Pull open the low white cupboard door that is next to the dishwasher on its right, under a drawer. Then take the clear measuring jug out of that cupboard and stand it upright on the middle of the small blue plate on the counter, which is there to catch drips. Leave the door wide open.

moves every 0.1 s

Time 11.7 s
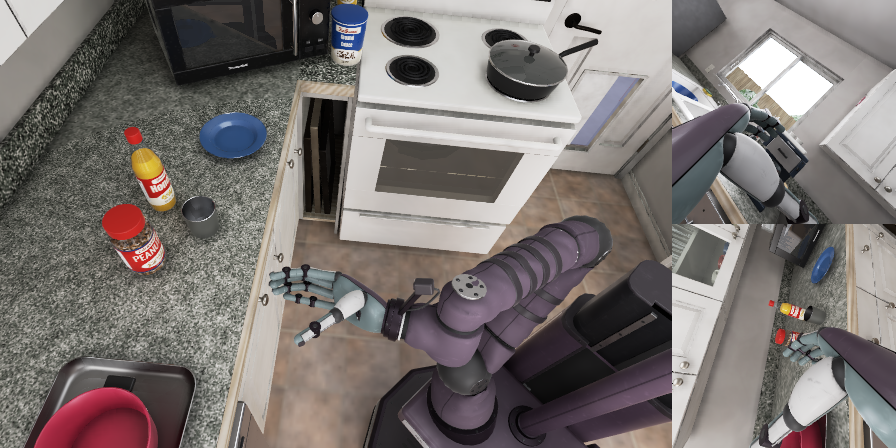C555 R490643311406485470466536587114t515476637i521609641m504609641r487610636l472611618e624654352 L533637189420490560555530578114t515524637i521391641m504391641r487390636l472389618e681661185

hold
hold
Ri501500500r500488501l500497502
Ri502500500m501500500r501451491l498472508
Ri502500500m502500500r502430464l501433494
Rm502500500r503443438l505426459
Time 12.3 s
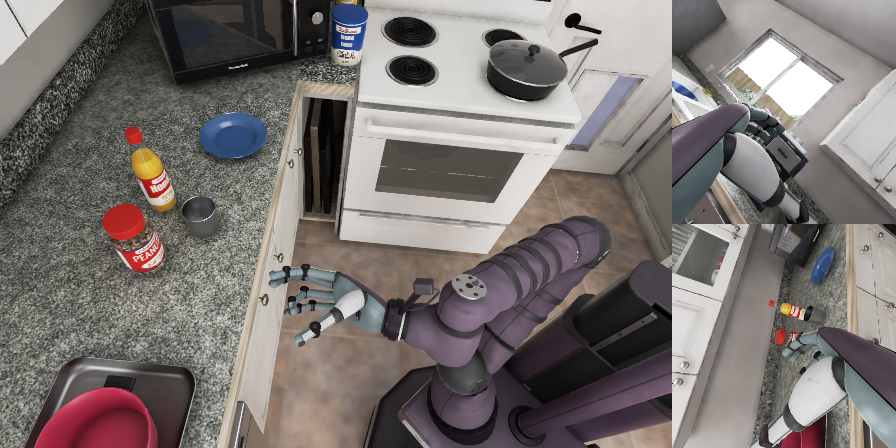C555 R490643311406485470466536587114t515475637i523609641m505609641r489557623l471573625e624654352 L533637189420490560555530578114t515524637i521391641m504391641r487390636l472389618e681661185

Ri501500500r502474453l506459441
Rl504490458
Rr501500492l502501484
Rr500501494l501501494
R500498500 L500498500
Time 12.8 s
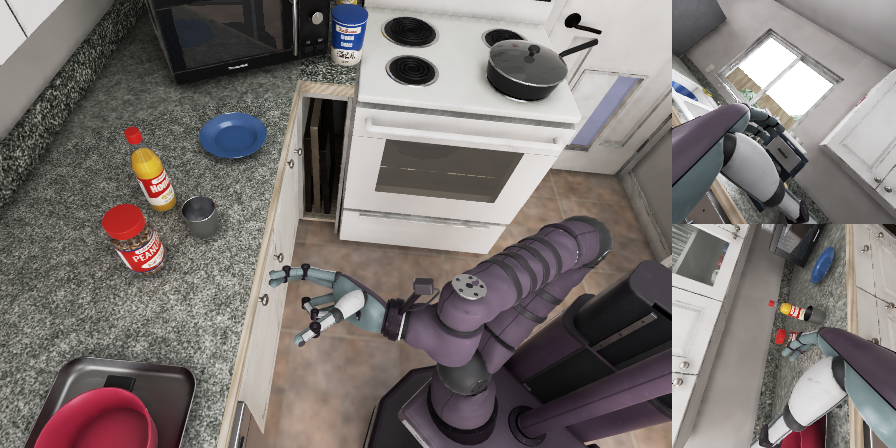C555 R490643311406485470467536587114t515475637i524609641m506609641r491532571l478531564e624654352 L533637189420490560555530578114t515524637i521391641m504391641r487390636l472389618e681661185

R500495500e500495500 L500495500e500495500
R500490500e500490500 L500490501e500490500
R500484501e500483500 L500483501e500483500
R500478501e500478500 L500478501e500478500
R500472501e500474500 L500472500e500473501
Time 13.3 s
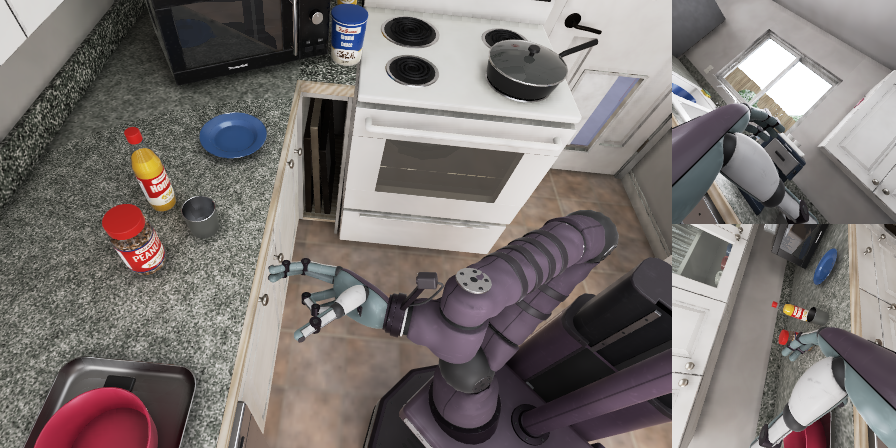C555 R490638311406485470467536587114t515475637i524609641m506609641r491532570l478532563e624650352 L533631189420490560555530578114t515524637i521391641m504391641r487390636l472389618e681657185

R500467501e499472500 L500467500e499470502
R500466500e499471500 L500466500e499470502
R500468500e499472500 L500468501e500471501
R500471500e499472500 L500470501e500472501
R500472501e500472500 L500471500e500472500
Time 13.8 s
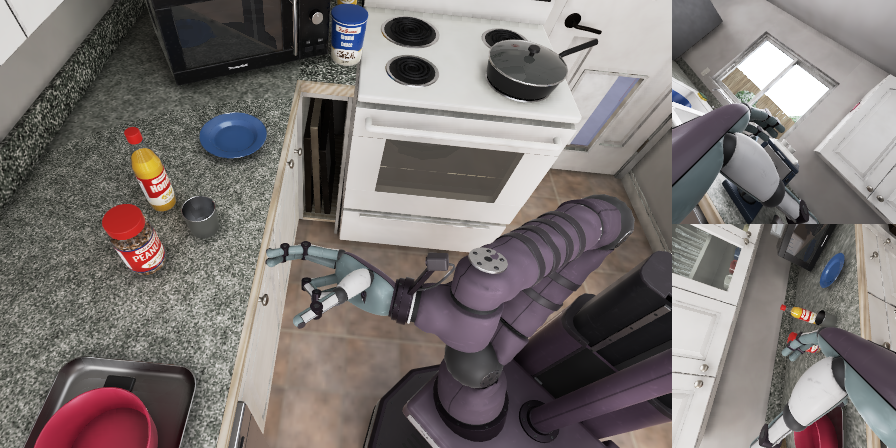C555 R490626311406485470467536587114t515475637i524609641m506609641r491532570l478532563e624639352 L533620189420490560555530578114t515524637i521391641m504391641r487390636l472389618e681645185

R500471501e500472500 L500471500e500471500
R500472501e500472500 L500472500e500472500
R500473500e500472500 L500473501e500472500
R500472500e500472500 L500472501e500472500
R500473500e500472500 L500472501e500472500
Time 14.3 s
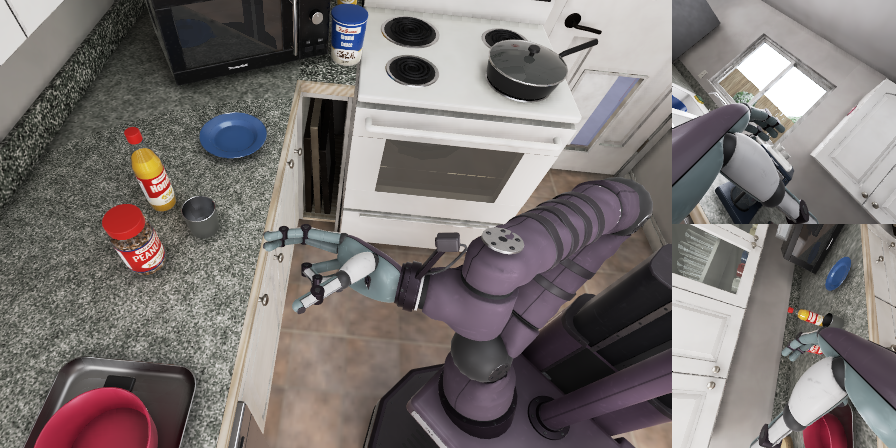C555 R490614311406485470466536587114t515475637i524609641m506609641r491532570l478532563e624627353 L533608189420490560555530578114t515524637i521391641m504391641r487390636l472389618e681634185

R500471501e500472500 L500471500e500472500
R500472501e500472500 L500472500e500472500
R500471501e500472500 L500471500e500472500
R500473501e500472500 L500472501e500472499
R500472500e500471500 L500472501e500472499
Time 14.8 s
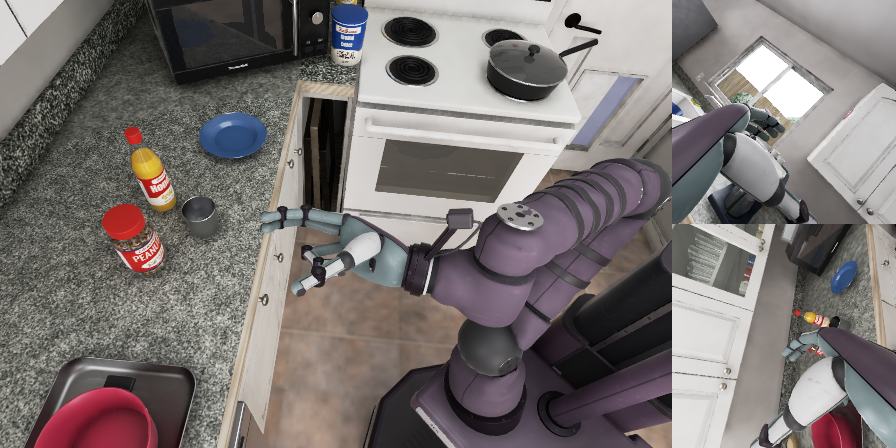C555 R490603311406485470467536587114t515475637i524609641m506609641r491532570l478532563e624616353 L533596189420490560555530578114t515524637i521391641m504391641r487390636l472389618e681623185

R500471500e500471500 L500470501e500471500
R500471500e500471500 L500471500e500471500
R500471501e500471500 L500470500e500471500
R500471501e500471500 L500471500e500471500
R500471501e500471500 L500471501e500471500
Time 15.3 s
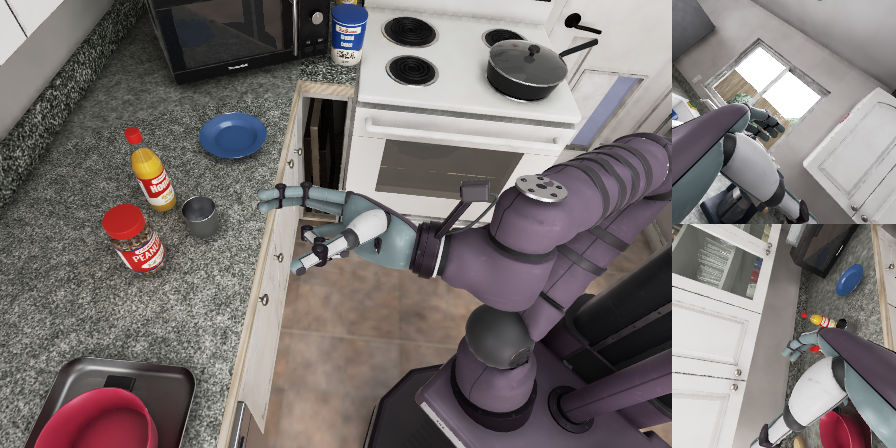C555 R490591311406485470467536587114t515475637i524609641m506609641r491532570l478532563e624605353 L533585189420490560555530578114t515524637i521391641m504391641r487390636l472389618e681612185

R500472500e500471500 L500472501e500471500
R500473500e500471499 L500473501e500472499
R500475500e501471499 L500475500e500473498
R500479501e501474499 L500479500e500477497
R500485501e501481499 L499485500e500483498
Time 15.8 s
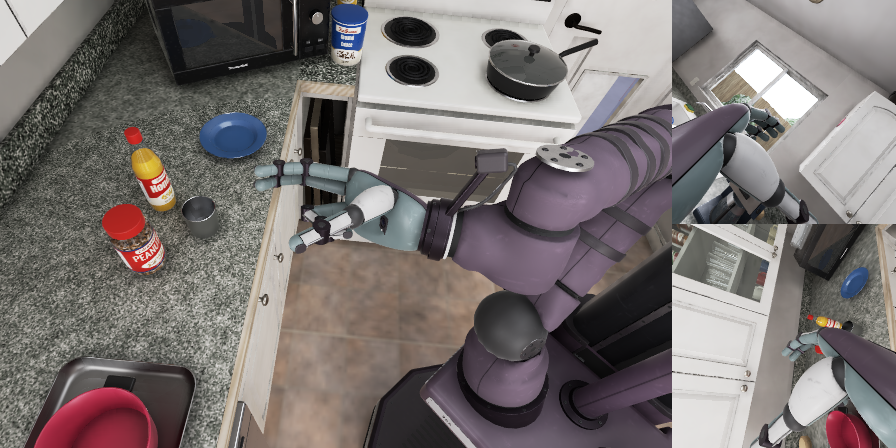C555 R490581311406485470467536587114t515475637i524609641m506609641r491532570l478532563e624593352 L533575189420490560555530578114t515524637i521391641m504391641r487390636l472389618e681601185

hold
hold
L500498501
hold
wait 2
R500510506502501496500t500510502i500488500m500488500
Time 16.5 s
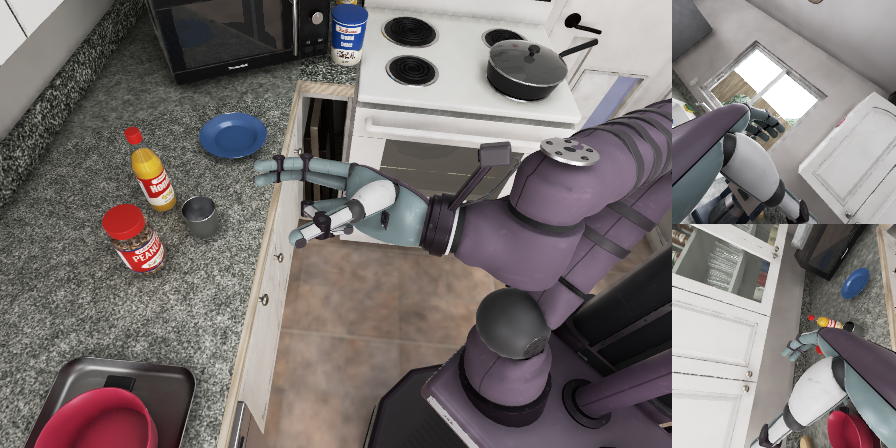C555 R490580311406485470467536587114t515475637i524609641m506609641r491532570l478532563e625591352 L533574189420490560555530578114t515524637i521391641m504391641r487390636l472389618e681598185

R500522513504502492500t500511502
R500536521506504487500t500515502i500489500m500488500
R500545526508505484500i500489500m500488500
R500552529509506482500i500488500m500488500
R501556530510507481500i500489500m500488500
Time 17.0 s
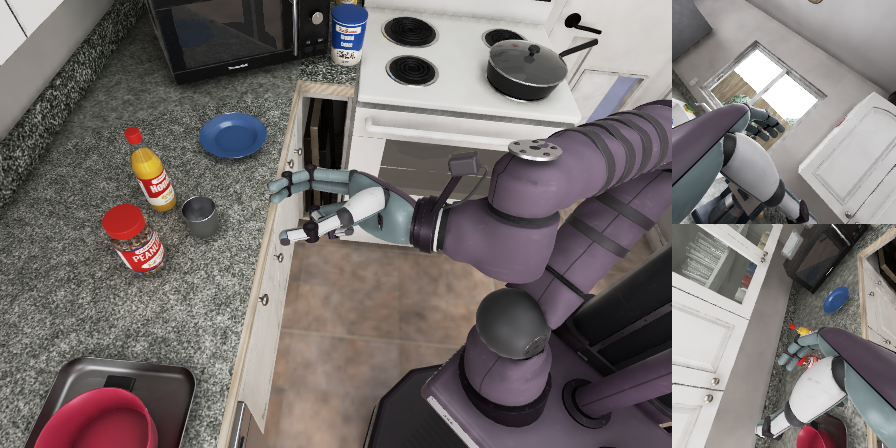C555 R490597320403505475478533592078t515493641i524587641m506587641r491532570l478532563e626593354 L533574189420490560555530578114t515524637i521391641m504391641r487390636l472389618e681598185

R501558531511508480500t500505498i500495500m500495500
R500558531511509479500t500509499i500495500m500496500
R499559531512510479500t500507500i500499500m500499500
R499558531512510480500t500505500i500493499m500494499r500500498l500500499
R499559530512510480500i500499500m500499500r501500500
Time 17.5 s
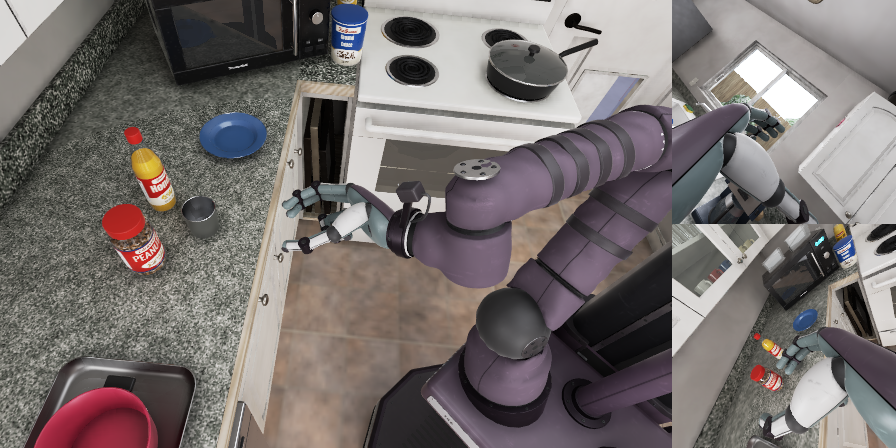C555 R491622333407535490498523597062t515502640i524578640m506579640r491532569l478532562e624590352 L533574189420490560555530578114t515524637i521391641m504391641r487390636l472389618e681598185

R499559531511511480500t500509500i500495499m500495499r500500499l500500499
R499560530511511480500t500501499i500502500m500502500r500500501l500500501
R499559531511511481500l500500501
R499560531511510481500t500496500
R499560531511510482500
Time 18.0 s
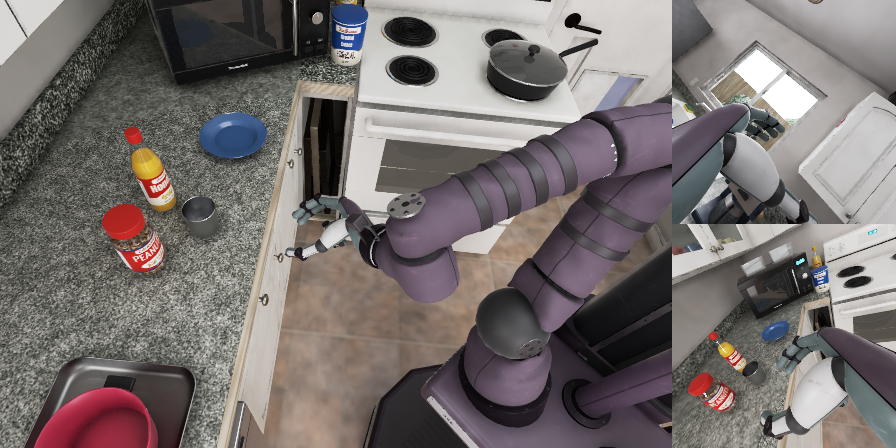C555 R491645345418557507515509599061t515504639i524580640m506580640r491532570l478532563e611581345 L533574189420490560555530578114t515524637i521391641m504391641r487390636l472389618e681598185

R498560531510510482500
R498561530510509483500
R498561531510508484500
R499561531509506486500
R500561531509504488500
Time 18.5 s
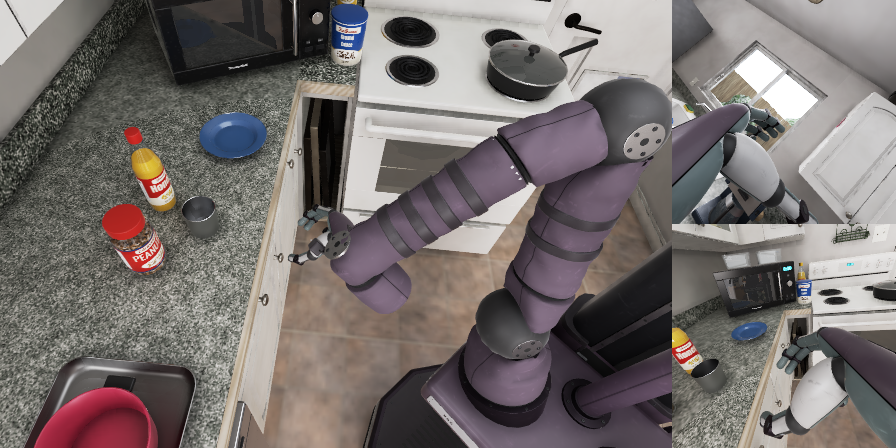C555 R492672359436573525527490596062t515503640i524580640m506581640r491532570l478532563e585574340 L533574189420490559555530578114t515524637i521391641m504391641r487390636l472389618e681598185

R500562531508502489500
R500562532508500491500
R500563532508499493500
R500563532508497495500
R501563532508496496500
